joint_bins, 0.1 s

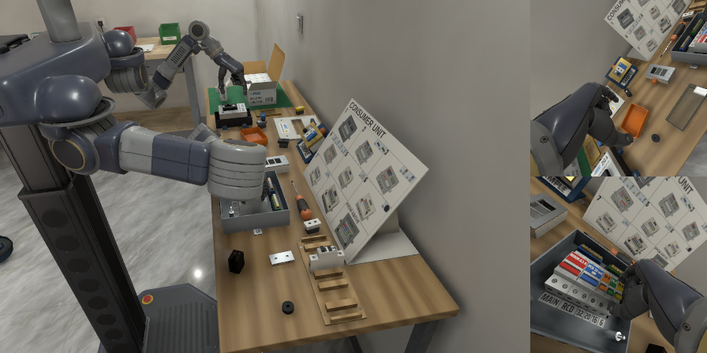R joints 25 86 -113 120 37 -82 109, 396 -59 69, 1 0 -100, 100 -3 1, 25, tips 15 19 124, 15 73 125, 6 45 63, -10 43 56, -22 42 51. L joints 84 62 -47 103 80 -99 -20, 401 397 226, 1 0 -100, -90 43 -1, 49, tips 15 -3 124, 15 -91 126, 6 -44 74, -10 -40 66, -21 -39 60. Torso joints 602. Base. Camera 315 -818 656, 13 82 -56, 98 -18 -4

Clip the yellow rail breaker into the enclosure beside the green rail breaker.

128 128 128 128 128 128 128 26 128 128 128 128 128 128 128 128 128 128 128 128 128 128 128 128 128 128 128 128 128 128 129 128 128 128 128 128 128 128 128 128 128 128 128 128 128 128 128 128 128 128
